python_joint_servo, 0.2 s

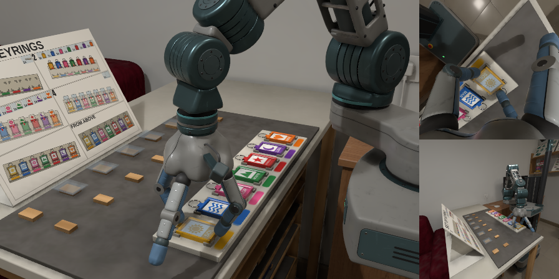R joints 35 -95 26 109 0 45 61, 381 232 886, 0 0 -100, 100 0 0, 55, tips 0 -38 157, 122 0 140, 0 36 157, -121 0 140. Torso joints 591. Camera 106 743 1276, 41 -82 -39, -89 -45 0
arm.servo_j([0.606, -1.666, 0.451, 1.902, 0.005, 0.792, 1.056])
arm.gripper.move(0.055)
arm.move_thumb(0.000, -0.038, 0.157)
arm.move_index(0.122, 0.000, 0.140)
arm.move_middle(0.000, 0.036, 0.157)
arm.move_ring(-0.121, 0.000, 0.140)
torso.move(0.591)

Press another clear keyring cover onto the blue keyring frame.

arm.servo_j([0.601, -1.660, 0.422, 1.894, 0.006, 0.829, 1.055])
arm.gripper.move(0.057)
arm.move_thumb(0.000, -0.038, 0.158)
arm.move_index(0.124, 0.000, 0.139)
arm.move_middle(0.000, 0.037, 0.157)
arm.move_ring(-0.123, 0.000, 0.138)
